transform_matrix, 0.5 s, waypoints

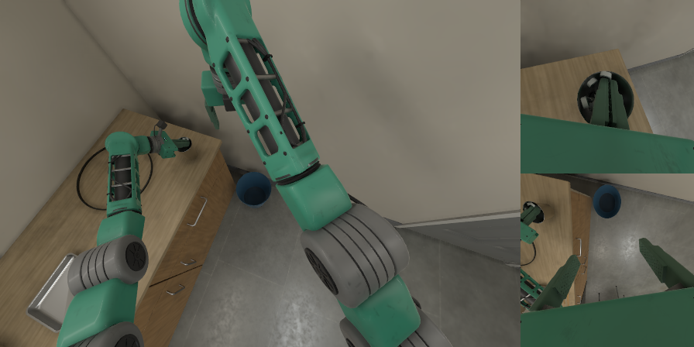R 561 32 1161, 0 0 -100, 0 -100 0, 104. L 685 276 882, 42 -60 -68, -82 -58 0, 1. Base. Camera 256 -5 1549, 36 -3 -93, -8 -100 0
right matrix: 1.000 0.000 0.001 0.561 0.000 -1.000 0.000 0.032 0.001 0.000 -1.000 1.161; gripper: 0.104
left matrix: 0.396 -0.816 0.421 0.685 -0.557 -0.578 -0.597 0.276 0.731 0.002 -0.683 0.882; gripper: 0.001
base: 0.000 0.000 0.000

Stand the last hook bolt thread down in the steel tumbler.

right matrix: 1.000 0.000 0.001 0.560 0.000 -1.000 0.000 0.032 0.001 0.000 -1.000 1.161
left matrix: 0.396 -0.815 0.422 0.685 -0.557 -0.579 -0.595 0.277 0.730 0.000 -0.684 0.873; gripper: 0.016
